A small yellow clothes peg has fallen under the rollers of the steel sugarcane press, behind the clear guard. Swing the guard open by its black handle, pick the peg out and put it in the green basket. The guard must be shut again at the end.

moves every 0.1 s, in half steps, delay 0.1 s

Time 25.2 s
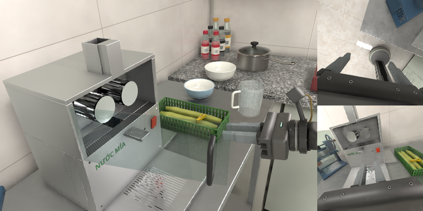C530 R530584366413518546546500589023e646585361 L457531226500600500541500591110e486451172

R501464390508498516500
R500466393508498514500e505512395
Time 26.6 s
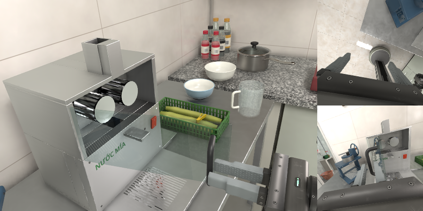C530 R514572325410500544544500590023e631596313 L457531226500600500541500591110e486451172

R484500508e482504505
Re494500500
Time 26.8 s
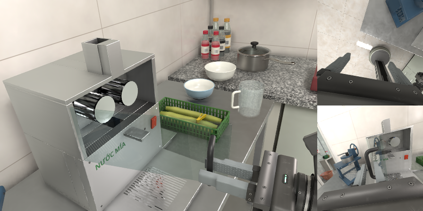C530 R511572327410500544544500590023e628597314 L457531226500600500541500591110e486451172

hold
R503500501500500500477
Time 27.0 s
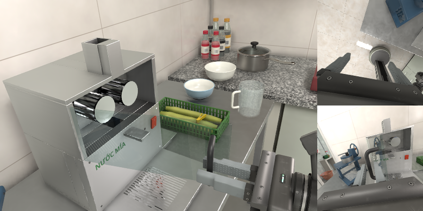C530 R511572327410500544544500590023e627597314 L457531226500600500541500591110e486451172

hold
R500500500
